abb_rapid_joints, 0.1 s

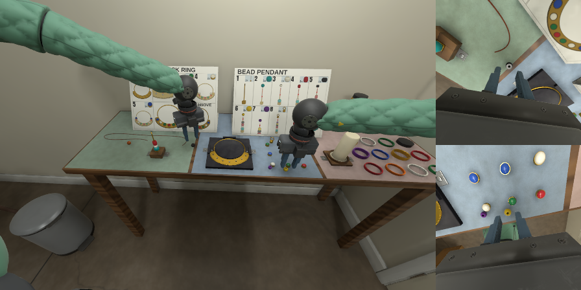R joints 103 55 -107 131 -89 80 -108, 578 -198 40, 0 0 -100, 5 -100 0, 30. L joints -53 142 43 118 108 -59 97, 678 187 56, 0 0 -100, 56 -83 -1, 33. Torso joints 501. Head 7 41. Camera 146 8 488, 75 9 -66, 12 -99 0
T_ROB_R: MoveAbsJ [102.9,54.6,-107.0,130.8,-88.9,80.3,-107.9], vmax, fine, tool0;
T_ROB_R: g_MoveTo 29.7;
T_ROB_L: MoveAbsJ [-52.9,141.7,43.2,117.8,107.7,-59.4,96.5], vmax, fine, tool0;
T_ROB_L: g_MoveTo 32.8;
Set_torso [500.8];
Set_head [6.9,40.6];

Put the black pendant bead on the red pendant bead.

T_ROB_L: MoveAbsJ [-54.1,142.2,42.6,117.7,106.3,-57.8,97.3], vmax, fine, tool0;
